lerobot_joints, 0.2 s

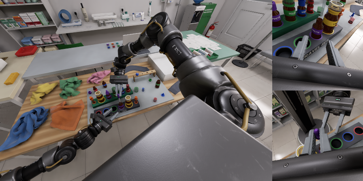R joints 104 25 -139 86 -21 74 -151, 451 -154 177, -69 52 -50, 60 80 0, 11. L joints 48 28 -98 115 10 -26 -133, 415 -80 77, 37 -88 -31, -92 -38 -1, 43. Torso joints 695. Base. Head -36 51. Camera 112 -45 635, 51 -37 -78, -59 -81 0
{"right_j1.pos": 103.6, "right_j2.pos": 24.7, "right_j3.pos": -139.0, "right_j4.pos": 85.6, "right_j5.pos": -21.2, "right_j6.pos": 73.7, "right_j7.pos": -150.8, "right_grip.pos": 10, "left_j1.pos": 47.9, "left_j2.pos": 27.5, "left_j3.pos": -98.4, "left_j4.pos": 115.3, "left_j5.pos": 10.3, "left_j6.pos": -26.2, "left_j7.pos": -133.1, "left_grip.pos": 39, "t1.pos": 695.2, "forward.pos": 0.0, "left.pos": 0.0, "turn_left.pos": 0.0, "pan.pos": -35.9, "tilt.pos": 51.0}

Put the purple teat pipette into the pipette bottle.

{"right_j1.pos": 103.5, "right_j2.pos": 24.6, "right_j3.pos": -139.1, "right_j4.pos": 85.5, "right_j5.pos": -21.2, "right_j6.pos": 73.6, "right_j7.pos": -150.8, "right_grip.pos": 7, "left_j1.pos": 47.9, "left_j2.pos": 27.5, "left_j3.pos": -98.4, "left_j4.pos": 115.3, "left_j5.pos": 10.3, "left_j6.pos": -26.2, "left_j7.pos": -133.1, "left_grip.pos": 39, "t1.pos": 695.2, "forward.pos": 0.0, "left.pos": 0.0, "turn_left.pos": 0.0, "pan.pos": -35.9, "tilt.pos": 51.0}
